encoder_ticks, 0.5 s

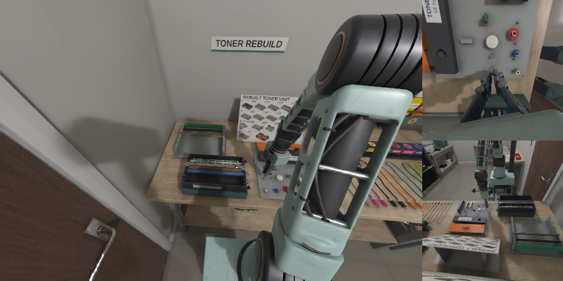R joints 12 26 -4 123 4 32 -125, 415 -106 948, 0 1 -100, -96 -26 0, 8. Torso joints 422. Base. Camera 1 142 1561, 71 6 -70, 8 -100 0
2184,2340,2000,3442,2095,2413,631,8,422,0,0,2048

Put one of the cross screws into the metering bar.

2134,2222,2074,3445,2042,2527,538,7,422,0,0,2048
